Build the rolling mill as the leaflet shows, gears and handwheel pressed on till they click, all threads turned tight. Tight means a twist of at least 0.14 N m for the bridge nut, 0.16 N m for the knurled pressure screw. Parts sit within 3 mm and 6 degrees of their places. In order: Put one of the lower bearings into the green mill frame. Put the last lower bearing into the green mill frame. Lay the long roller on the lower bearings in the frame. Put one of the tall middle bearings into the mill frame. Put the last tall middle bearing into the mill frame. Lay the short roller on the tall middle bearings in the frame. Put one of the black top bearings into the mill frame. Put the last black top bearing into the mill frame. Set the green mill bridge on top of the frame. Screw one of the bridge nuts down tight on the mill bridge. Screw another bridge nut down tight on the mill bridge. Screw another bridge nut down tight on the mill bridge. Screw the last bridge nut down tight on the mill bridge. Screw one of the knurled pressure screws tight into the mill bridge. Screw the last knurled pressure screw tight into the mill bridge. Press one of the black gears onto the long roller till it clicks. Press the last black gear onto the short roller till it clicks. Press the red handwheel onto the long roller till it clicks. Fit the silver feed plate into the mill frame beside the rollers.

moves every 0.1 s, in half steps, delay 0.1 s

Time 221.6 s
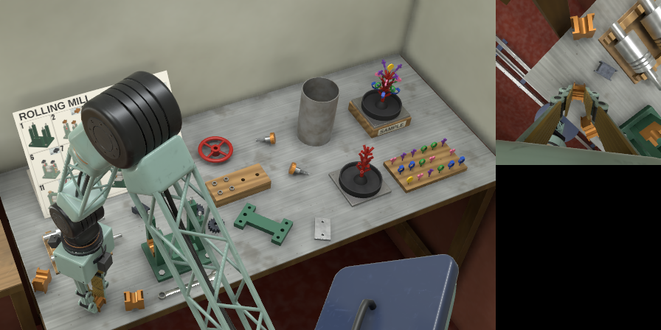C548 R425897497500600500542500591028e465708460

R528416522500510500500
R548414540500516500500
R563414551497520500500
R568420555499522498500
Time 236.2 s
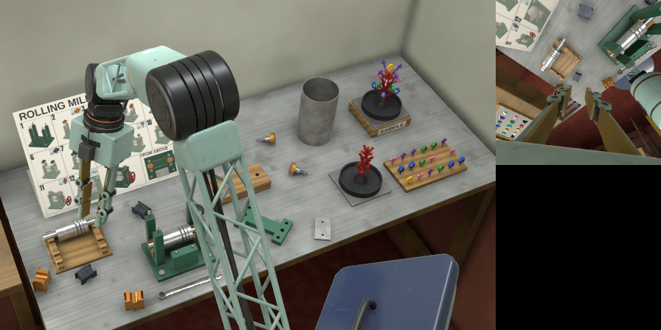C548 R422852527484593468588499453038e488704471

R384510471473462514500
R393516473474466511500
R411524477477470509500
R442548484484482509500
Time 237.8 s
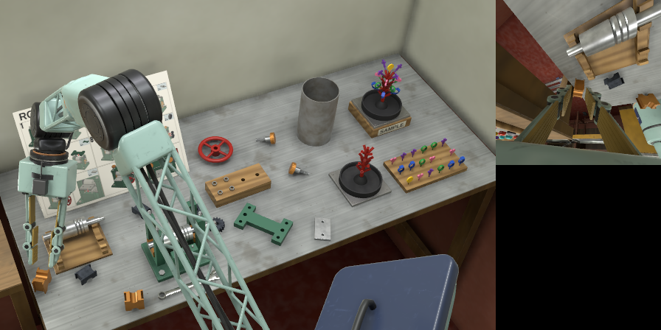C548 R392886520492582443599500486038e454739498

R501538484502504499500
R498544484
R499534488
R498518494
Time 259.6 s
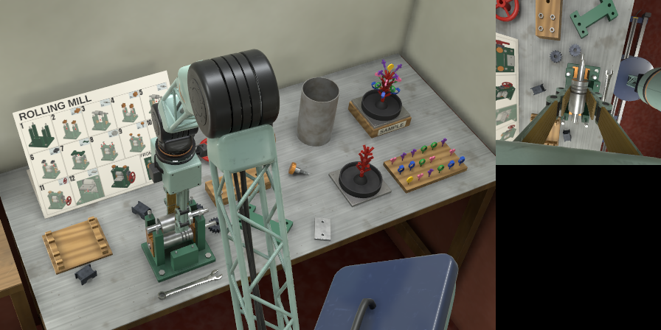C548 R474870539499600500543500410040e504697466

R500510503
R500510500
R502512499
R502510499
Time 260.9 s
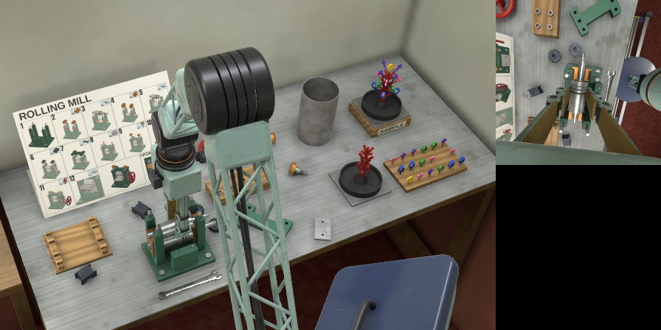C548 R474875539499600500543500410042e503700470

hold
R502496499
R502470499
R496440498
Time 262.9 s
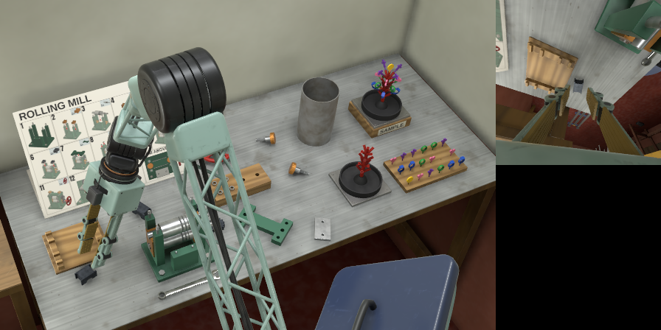C548 R422884521470591471568499427046e483713484

hold
hold
R497522495
R494542492
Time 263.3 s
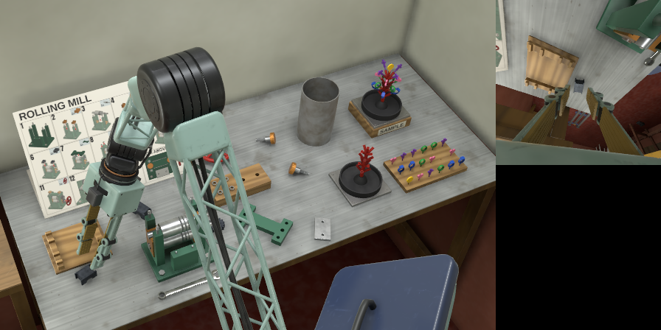C548 R422885521469591471568500427046e483713485

R493546493500498500500
R495534493
R498520497
hold
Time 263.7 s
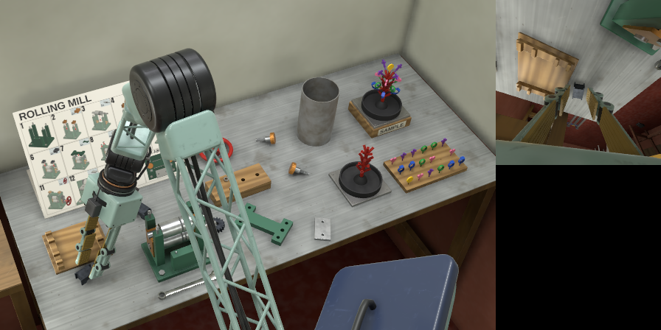C548 R420894520469590470569500427046e479718489

hold
R500500500500502500460
R500500500500500500460
R500500500500500500460
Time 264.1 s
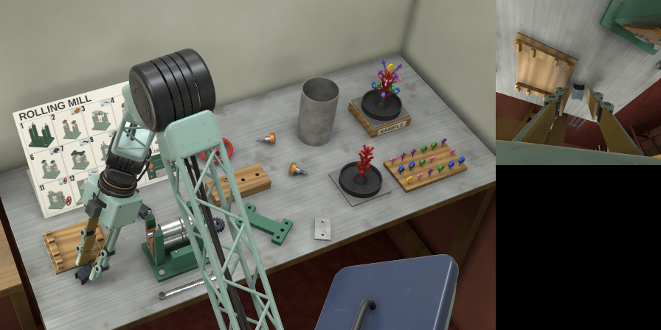C548 R420894520469590471568500427046e479718489

hold
R500500500500500500464
hold
hold
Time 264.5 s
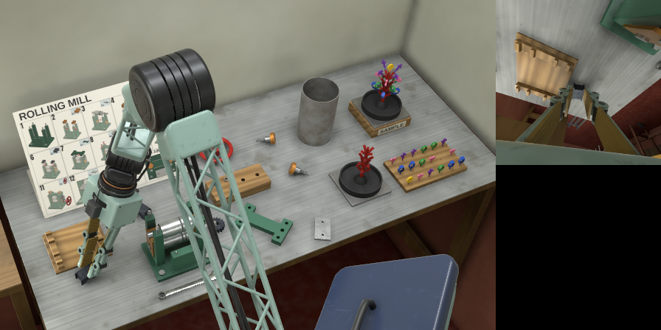C548 R420894520469590471568500427028e479718489

hold
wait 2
R503472500500498500500
R507440503500492500500
R527416510500474500500
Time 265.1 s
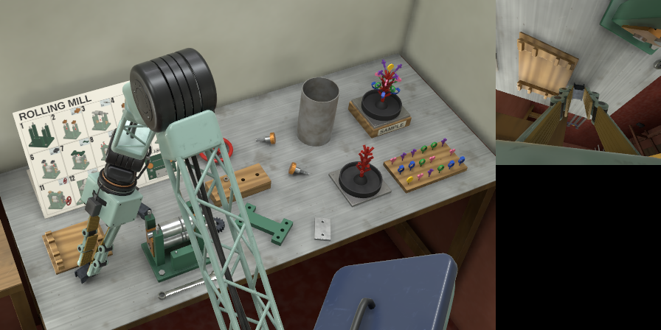C548 R421890520469590470569500428028e479717488

R546408524500454500500
R562408530497438500500
R569412532497432500500
R571416535499430498500
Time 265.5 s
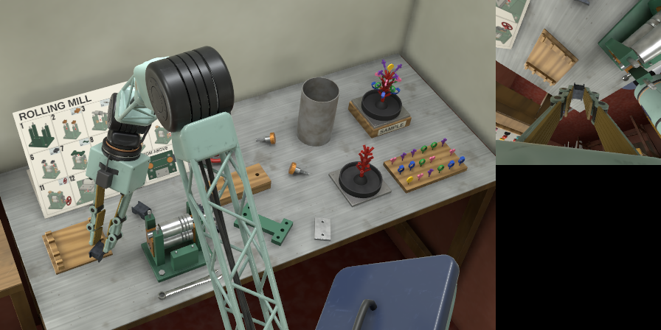C548 R431870525481591463590502457028e486711482

R573414534499428498500
R572418533499426496500
R570424534499428496500
R563446531499436496500
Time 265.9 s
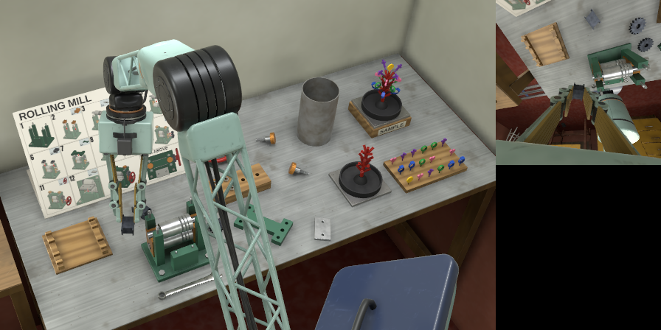C548 R447852532502591459600502510028e490709480

R552478525499448496500
R533520516499464496500
R519550509499480496500
R506556505
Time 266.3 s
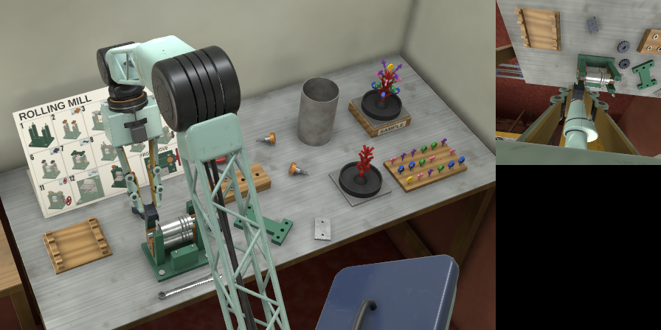C548 R457850536517591461591501541028e489709480

R501540502
R500518500
R500504500
R500498500501498502500
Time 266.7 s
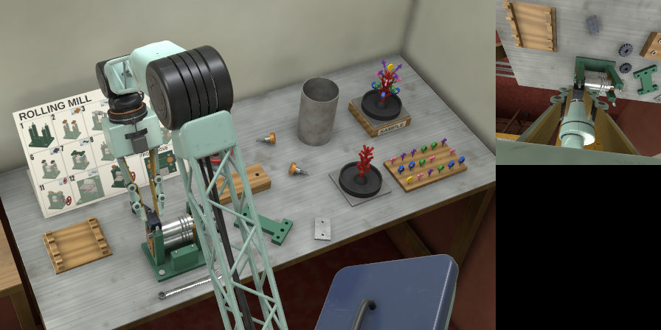C548 R457858537518590461590500543028e486712485

hold
hold
R500502500500502500500
R502504499503502500500
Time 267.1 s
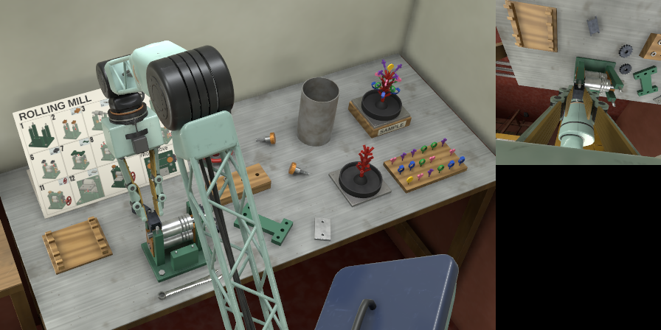C548 R457858537518591462590500544028e487712484

R503506500
R500508500501500502500
R498514501
R498518501
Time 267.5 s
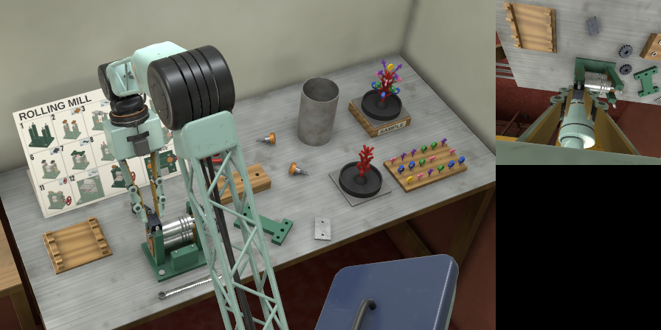C548 R458860537517591463590501543028e487711484

R498528501
R498534501
R498530501
R498520501
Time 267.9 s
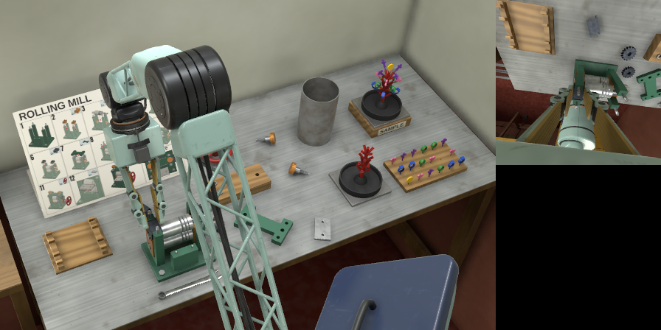C548 R458866537517591463590500543028e485714487

R498510501
hold
hold
R500502500501500502510
hold
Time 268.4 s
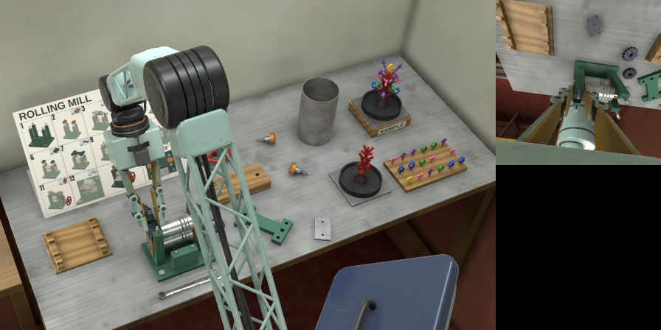C548 R458868537518591463590500543028e485715488

hold
hold
hold
R500500500
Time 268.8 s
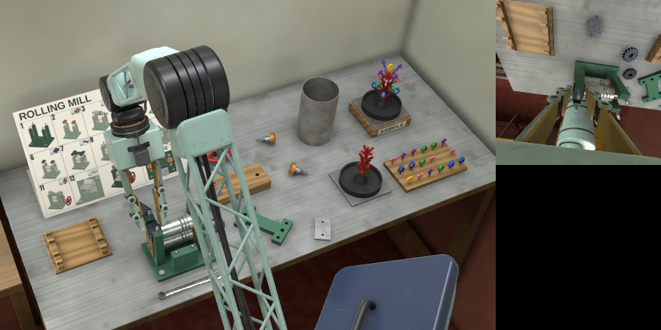C548 R458868537517591463590501543038e485715488

R500486500
R500460500
R497442510500498500500
R488440525500490500500
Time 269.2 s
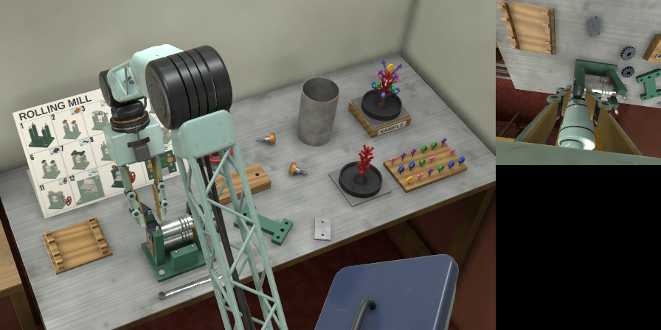C548 R458862537517591463590501543038e486713486

R479464547499482498508
R470498565499474498500
R465536579498472497500
R465562576498472497500
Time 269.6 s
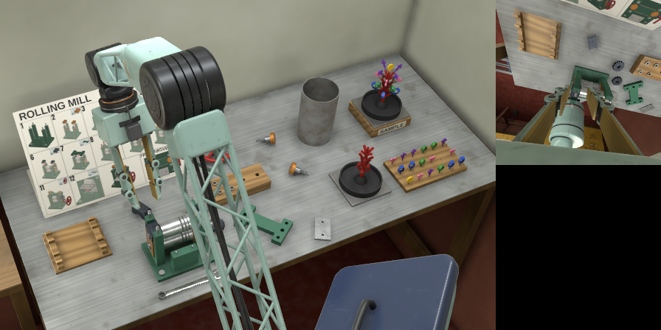C548 R453857548522591466583501556046e483715488

R467580572500472500500
R470584568500472500500
R471580567503474500500
R471574560504478499500
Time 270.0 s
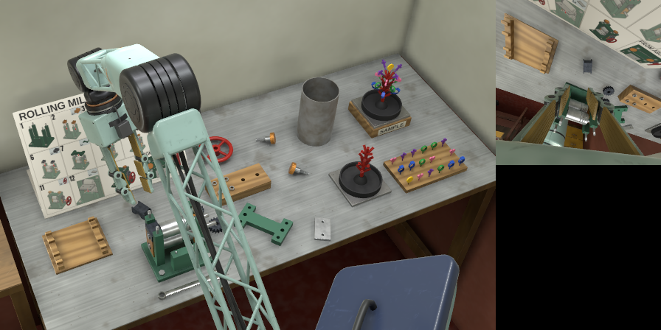C548 R446873564530590469570502572046e472732502

R479558547506482501500
R484542533504486502500
R494524519504492502500
hold
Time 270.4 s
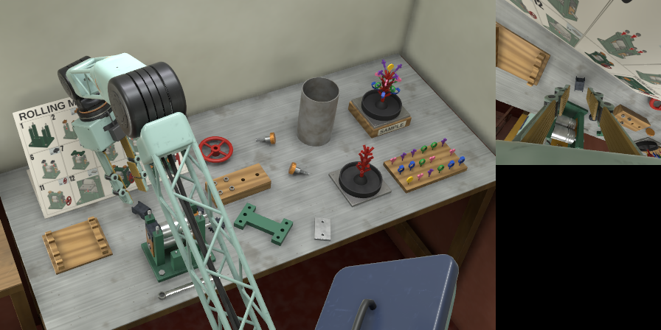C548 R442884573534590473561501579046e465744510

hold
hold
hold
R502522496500498500500
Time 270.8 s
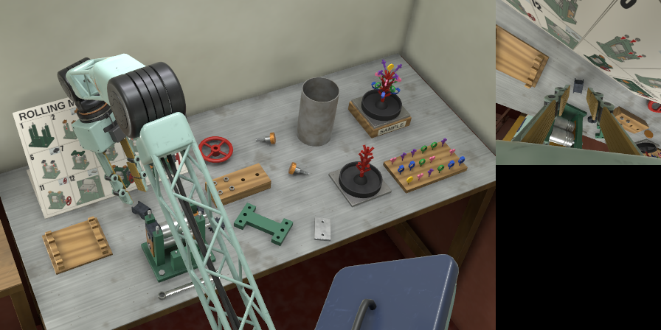C548 R442885573533591474560500580046e464744510

R507542493
R507546493
R508534494
R503518498
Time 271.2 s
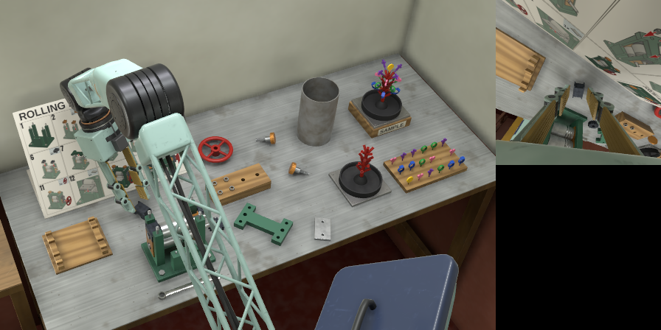C548 R443892572534590474560500580046e463746512

hold
hold
R500500500500500500460
R500502500500500500460
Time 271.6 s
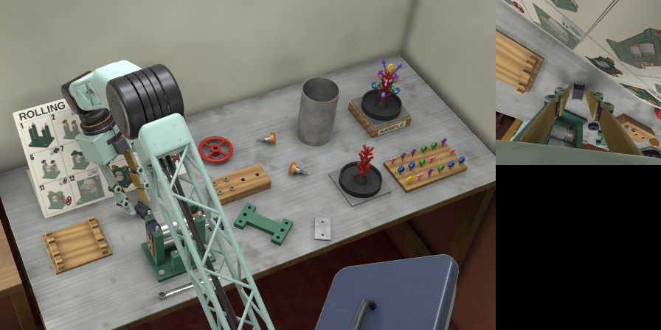C548 R443894572534591475560500580046e463747512

R500500500500500500460
R500500500500500500460
hold
hold
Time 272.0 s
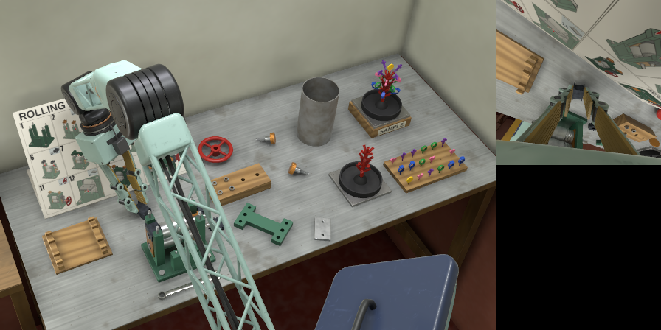C548 R443894572534591475560500580028e463747512

hold
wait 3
R502470499
R507440495500502500500
R526414484501508502500
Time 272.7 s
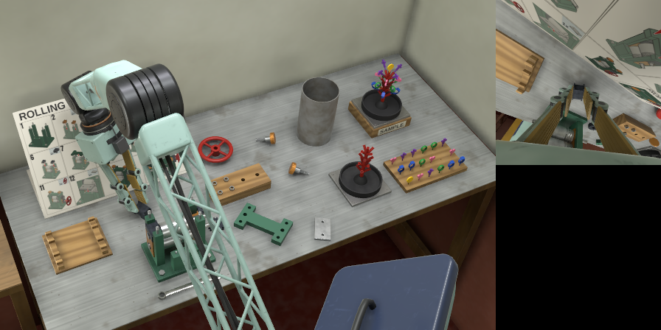C548 R443892572534590474560500580028e464746512

R546406475500516500500
R560402467497522500500
R565406464496524498500
R568410464496524498500
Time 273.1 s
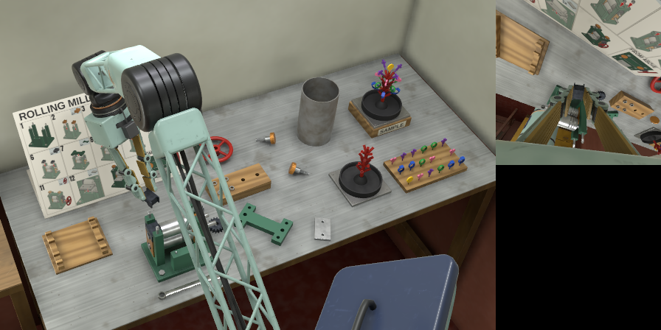C548 R452873567530592473568500574028e474731503

R567410463496524498500
R572416459496524498500
R575426457495526496500
R579452456495528496500
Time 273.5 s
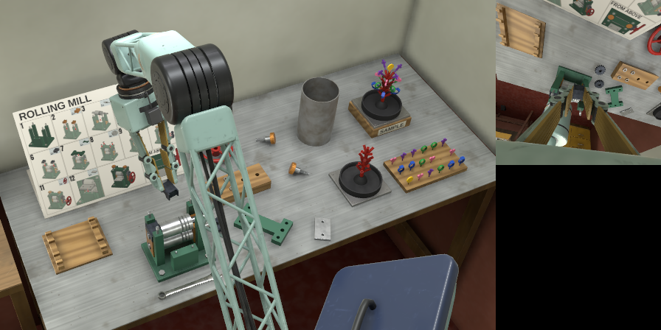C548 R467854558524592468580500560028e489717492

R574484460496526498500
R554522472496518498500
R528548485498510497500
R509554496
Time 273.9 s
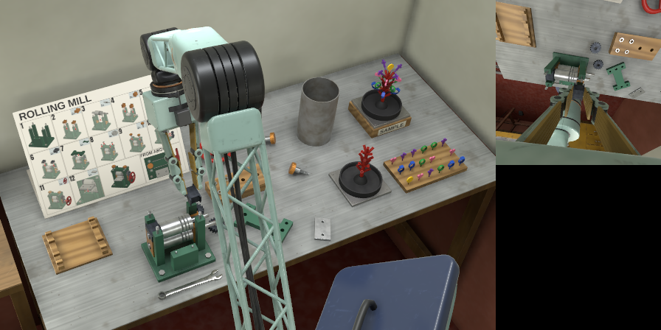C548 R482849550517591463589501545028e500709487

R503540498
R500520500
R500506500
hold
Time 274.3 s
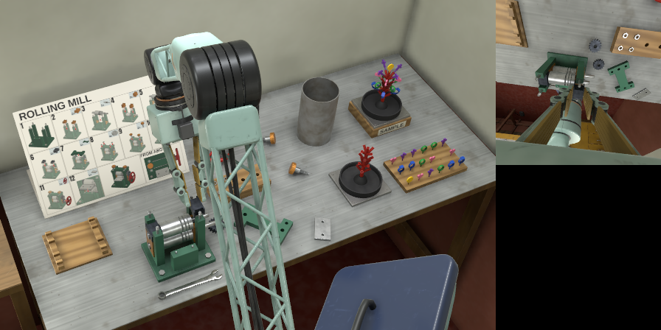C548 R483858549518591462590500544028e499712491

hold
R501500502
R501502502501498502500
R500506500
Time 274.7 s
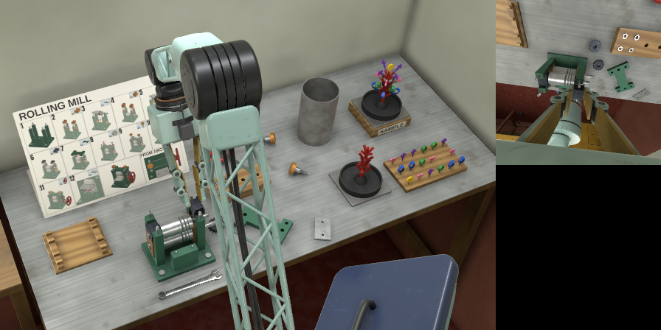C548 R483858549518591462590500544028e499712490

R500508500503500500500
R500514503
R501518502
R501528502
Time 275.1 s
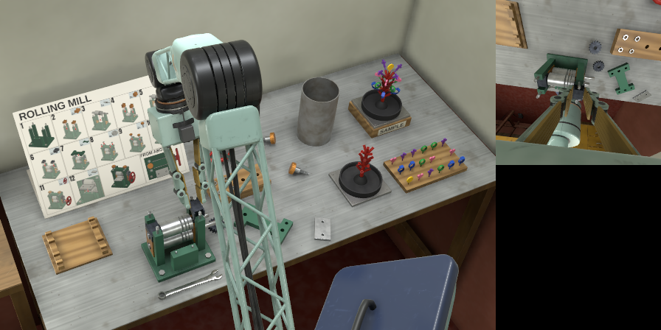C548 R483860549518591464590500544028e499712490

R501532502
R501530502
R500522500
R500512500
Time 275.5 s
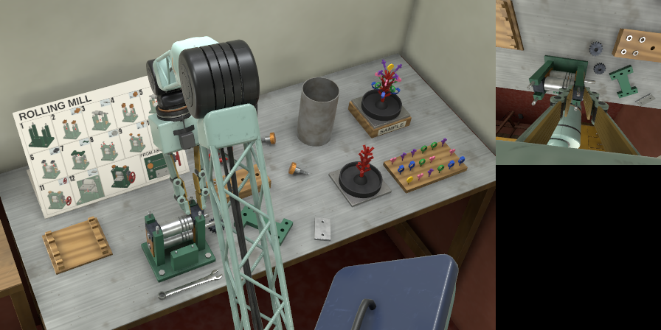C548 R483867549517591463590501544028e498715494

hold
hold
R501502502502500499510
hold
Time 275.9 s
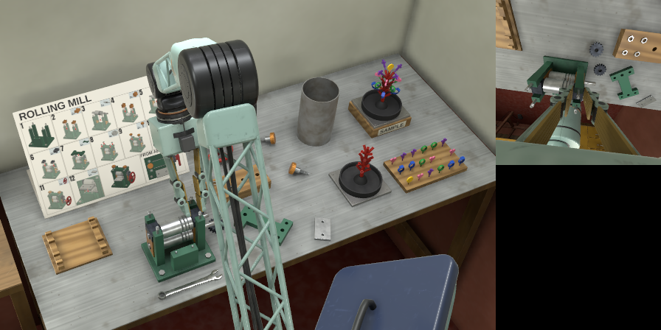C548 R483868549518591463590500544028e498715494

hold
hold
hold
hold
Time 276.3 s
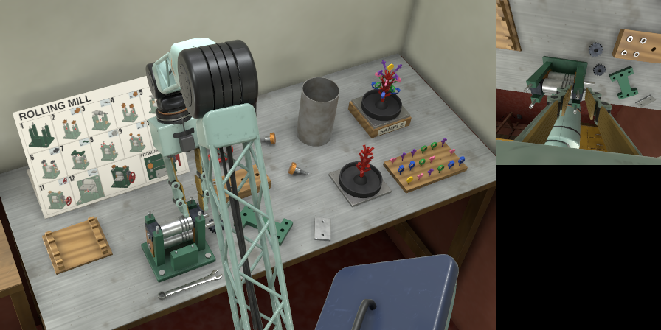C548 R483868549518591463590500544038e498715494

R499484498
R500456500
R504434502501498502516
R511426502501494502500
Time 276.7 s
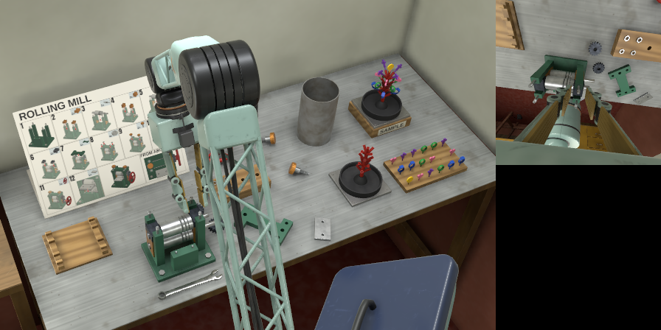C548 R483862549518592464590500544038e498713492

R531440505505488504500
R555474513510480508500
R575514520514472510500
R585548523518468512500
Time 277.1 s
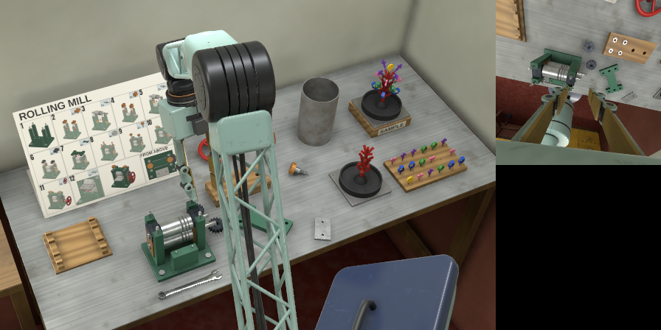C548 R492853551517594472584501555054e504706483

R584570522518466512500
R583578520516466513500
R578582521518468515500
R580580520518470515500
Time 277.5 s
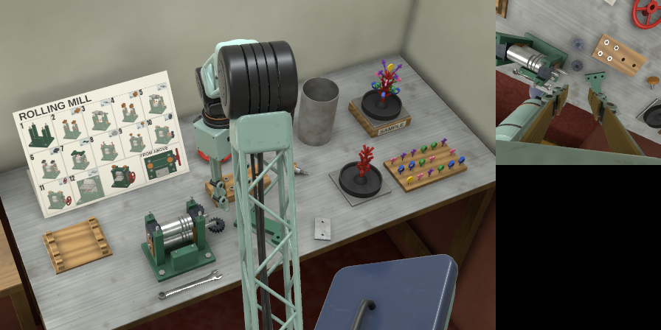C548 R510868556512598486568502574054e514704482

R574576519516470513500
R569572518514472512500
R555558513511478512500
R539540510507486507500
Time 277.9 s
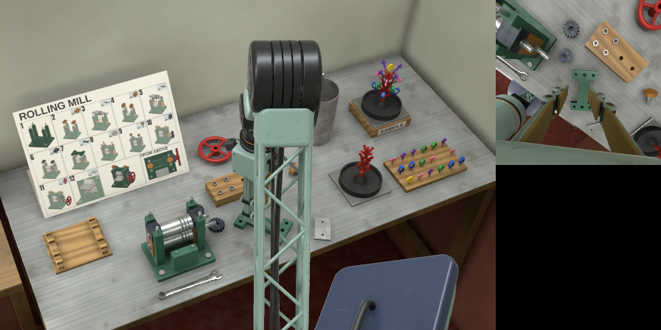C548 R526884559502600497550502586054e525707488

R521520505507492503500
R507508503
hold
hold
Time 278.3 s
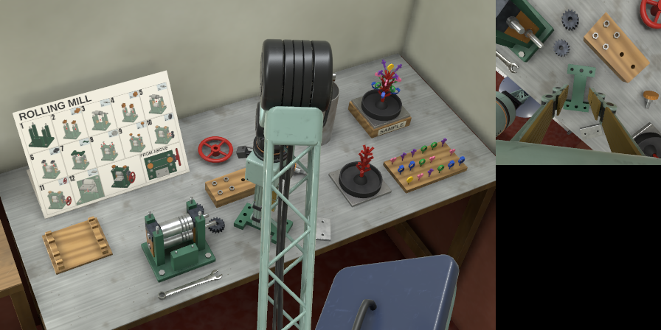C548 R530888560499600500545500589054e530709490

hold
R500516500
R500532500
R501538502
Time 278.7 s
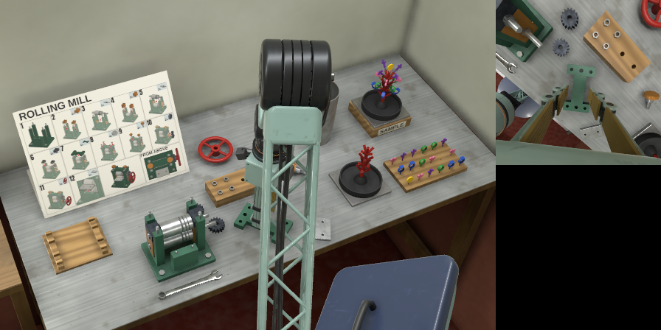C548 R530891560500600500546500589054e530709491

R500532500500498500500
R500526500
R500522500500500500500
R500510500
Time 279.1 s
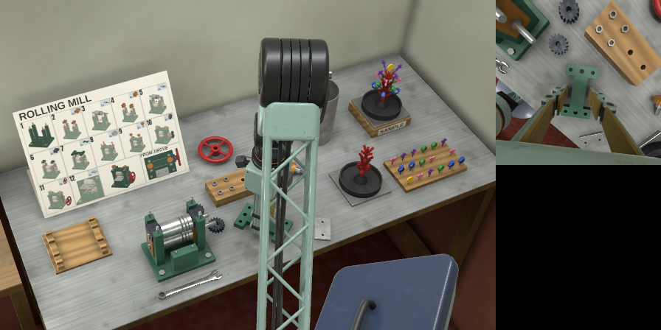C548 R530897561500600500545500589054e530713497

hold
hold
R500502500500500500460
R500500500500500500460
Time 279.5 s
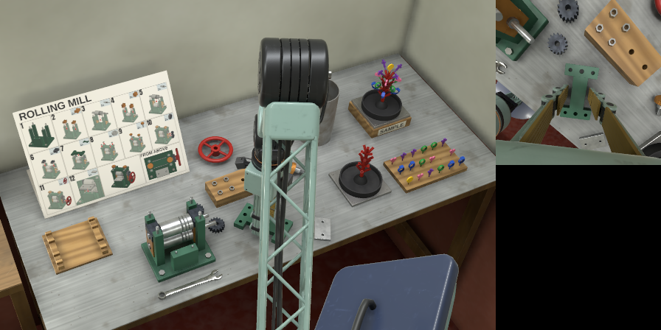C548 R530898561500600500545500589054e530714498

R500500500500500500460
R500500500500500500460
R500500500500500500490
R500500500500500500490
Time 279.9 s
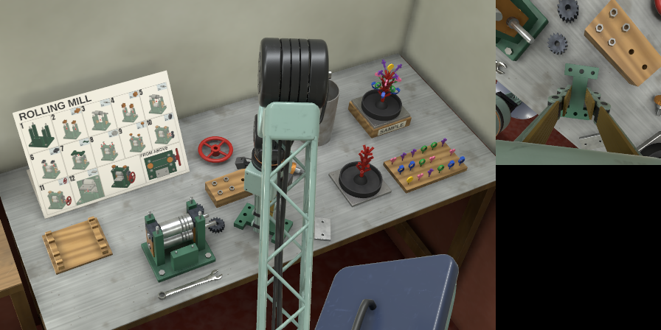C548 R530898561500600500545500589035e530714498

R500500500500500500490
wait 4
R499474498
R496444498500498500500
R480412492500490500500
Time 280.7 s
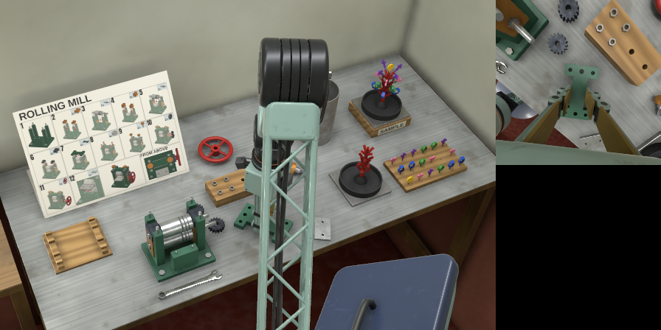C548 R530897561500600500545500589035e530713497

R461396486500482500500
R447394481500476500500
R442402477500474500500
R439408477498472501500
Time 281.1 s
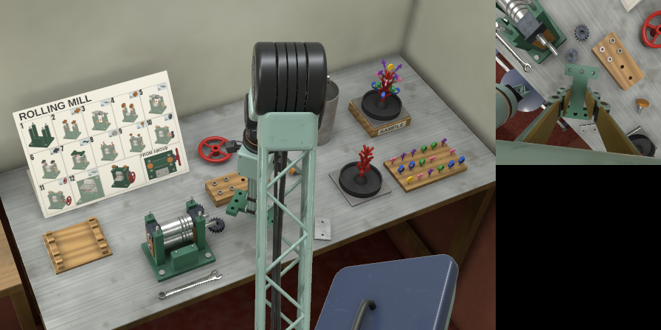C548 R522877558500600500534500594035e526703481

R437406476500470503500
R431412475500468503500
R423424471500466503500
R410446466500460503500
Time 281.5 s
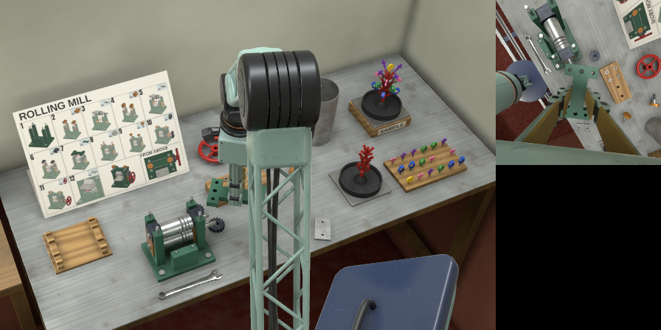C548 R508858552501600500512500599035e521695465

R402466461500454503500
R398482459498454501500
R401490460497454502500
R413502466498460504500
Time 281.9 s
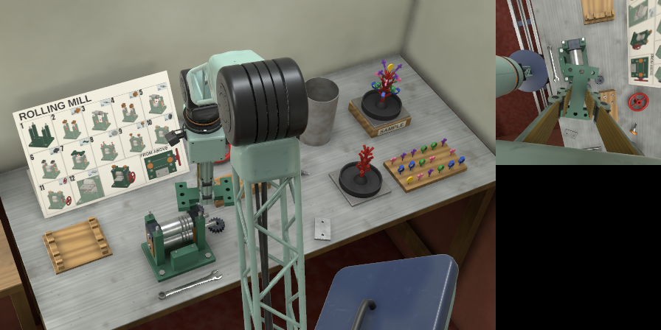C548 R488850544502600501480500598035e514692455

R432512472499468506500
R460522484499482506500
R484526494498492504500
R497516500
